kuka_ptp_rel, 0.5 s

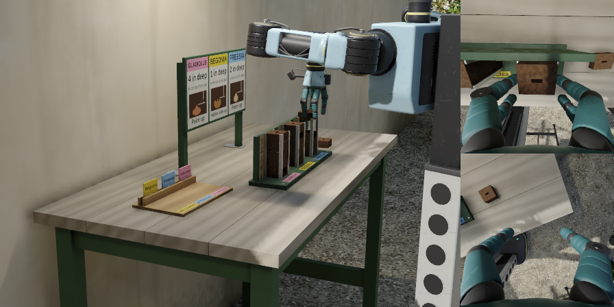R joints 83 104 -65 135 -84 89 -58, 353 -370 239, 25 0 -97, 1 -100 0, 69, tips 19 -43 131, 19 43 131, -19 92 115, -19 -92 115. L joints 96 21 -95 106 -86 86 17, 396 9 155, 1 1 -100, 38 -92 -1, 51, tips 19 33 131, 19 -34 132, -19 -43 131, -19 43 131. Torso joints 702. Base. Camera -868 1554 498, 71 -66 -24, -68 -73 0

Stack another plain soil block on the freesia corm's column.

R: GRIP(69.2)
L: PTP_REL {A1 -2.36, A2 -1.85, A3 -3.18, A4 -1.15, A5 -3.42, A6 -1.50, A7 -0.07}
L: GRIP(36.1)
